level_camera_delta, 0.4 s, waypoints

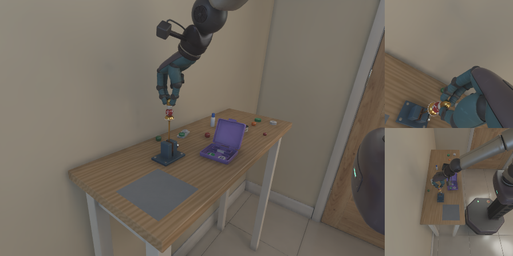R -55 141 582, 1 100 0, -70 1 71, 7, tips 15 35 124, 23 57 125, 5 57 125, -10 40 59, -21 39 54. Base. Camera 322, 2 35 94, 100 -5 0

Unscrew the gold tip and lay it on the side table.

R501500501500435501493t501514495i498491497m500493497r500501499l500501498 B500500500
